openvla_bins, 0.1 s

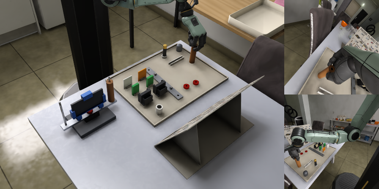R 271 -253 1515, -3 68 73, 59 60 -54, 20, tips 20 35 149, 31 75 150, 8 73 150, -13 48 73. Base. Camera 1778, 1 -70 -71

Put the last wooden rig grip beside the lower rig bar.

128 128 128 128 128 128 11 128 128 128 128 128 128 128 128 128 128 128 127 128 128 128
